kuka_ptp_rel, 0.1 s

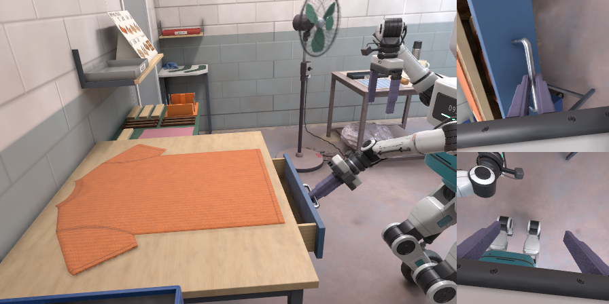R joints 141 25 -102 94 -43 98 -113, 363 -90 328, 0 0 -100, 0 -100 0, 128. L joints 102 14 -123 95 -137 60 15, 636 50 44, 76 -1 -65, -65 0 -76, 12. Torso joints 214. Base. Camera 965 987 694, -4 -90 -43, -100 6 -5

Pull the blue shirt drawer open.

L: PTP_REL {A1 0.19, A2 0.43, A3 0.12, A4 2.43, A5 -0.67, A6 1.56, A7 1.37}
L: GRIP(0.0)
